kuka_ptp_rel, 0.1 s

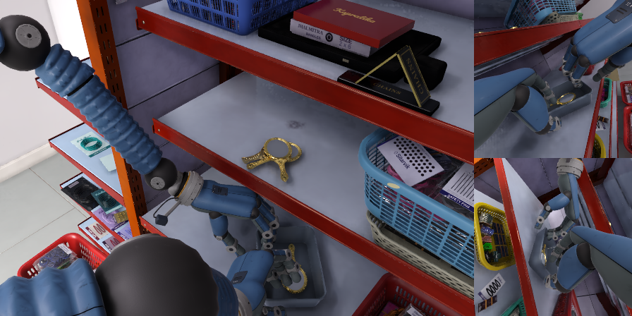R joints 88 4 23 80 -19 46 -62, 805 -65 87, 62 -14 -78, 51 82 26, 44, tips 27 40 198, 37 110 200, 7 110 199, -22 111 194. L joints 82 17 35 66 -55 24 1, 832 99 73, 23 -29 -93, -83 44 -34, 44, tips 27 -40 198, 37 -110 200, 7 -109 200, -22 -111 194. Torso joints 507. Camera 444 -514 974, 38 67 -63, 87 -49 0

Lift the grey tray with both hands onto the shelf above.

L: PTP_REL {A1 -0.08, A2 0.13, A3 0.30, A4 -0.02, A5 -0.12, A6 -0.18, A7 -0.16}
